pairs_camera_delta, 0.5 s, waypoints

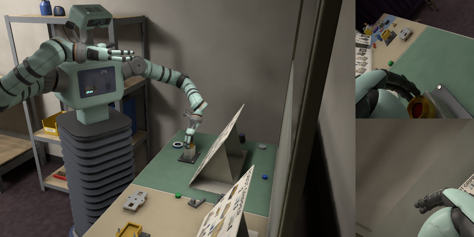R -182 -227 925, 69 -31 65, 71 46 -53, 81, tips 13 -10 103, 18 89 104, 3 90 105. L 61 131 1429, 0 92 39, 36 -37 86, 50, tips 13 -8 105, 20 -70 105, 5 -70 105. Base. Camera 1589, 0 -92 -38

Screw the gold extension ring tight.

R: position x=+0 y=+1 z=+0 rotation rx=+0.1 ry=+0.0 rz=+0.0 | L: position x=-1 y=+0 z=-1 rotation rx=-0.1 ry=-50.2 rz=-21.0 grip=+1 thumb thumb_x=+0 thumb_y=+1 thumb_z=+0 index index_x=+0 index_y=+0 index_z=+0 middle middle_x=+0 middle_y=-1 middle_z=+0 | base forward=+0 left=+0 turn_left=+0.0
